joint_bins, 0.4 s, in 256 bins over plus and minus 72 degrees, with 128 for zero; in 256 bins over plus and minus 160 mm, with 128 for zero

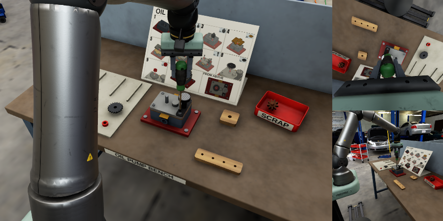R joints -20 25 -23 95 11 62 -29, 563 29 249, 0 0 -100, -40 92 0, 33. Torso joints 587. Camera -47 -217 741, 64 31 -70, 43 -90 -1

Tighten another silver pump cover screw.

143 126 147 128 119 127 48 2 128
